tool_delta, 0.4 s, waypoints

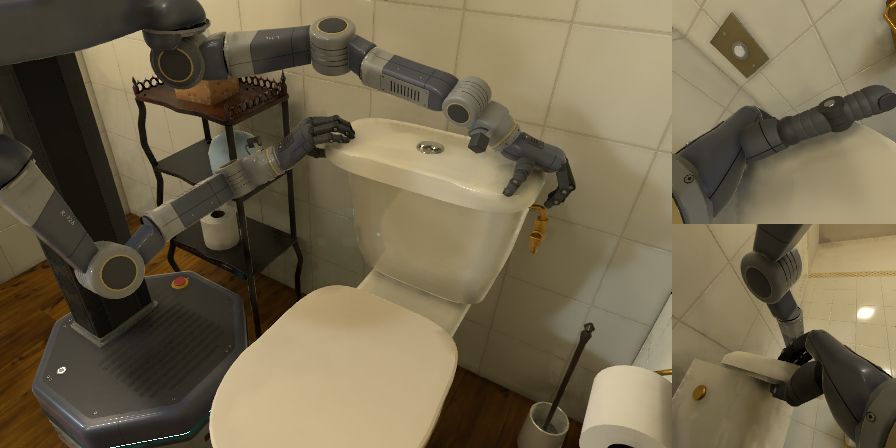R 14 423 901, 95 23 20, 25 -96 -11, 35, tips 15 22 125, 22 69 126, 4 74 126, -13 76 122, -28 74 109. L 380 468 726, 27 96 -11, -89 29 35, 38, tips 122 -1 31, 20 -52 117, 5 -56 119, -11 -57 118, -27 -79 109. Camera 736, 0 58 82, 100 0 0

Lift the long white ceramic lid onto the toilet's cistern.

R502497498501500502485t511528491i499487497m500496499r500496500l500497500 L500500499500500500519t500501500i500478507m500480506r499481504l501504500
